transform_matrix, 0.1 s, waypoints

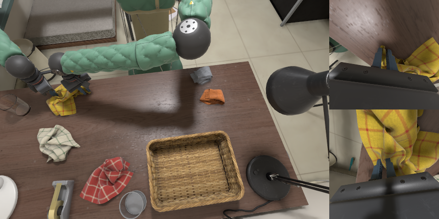R 546 -508 15, 1 0 -100, 80 60 1, 12. L 545 -352 14, 0 0 -100, 61 -79 0, 13. Base. Camera 997 16 740, -40 2 -92, 9 100 -1
right matrix: -0.602 0.798 0.006 0.546 0.798 0.602 0.003 -0.508 -0.001 0.007 -1.000 0.015; gripper: 0.012
left matrix: 0.789 0.615 -0.001 0.545 0.615 -0.789 0.000 -0.352 -0.001 -0.001 -1.000 0.014; gripper: 0.013
base: 0.000 0.000 0.000

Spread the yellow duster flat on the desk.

right matrix: -0.600 0.800 0.003 0.544 0.800 0.600 0.007 -0.510 0.004 0.006 -1.000 0.013; gripper: 0.007
left matrix: 0.788 0.615 0.002 0.545 0.615 -0.788 0.002 -0.352 0.003 0.000 -1.000 0.014; gripper: 0.005
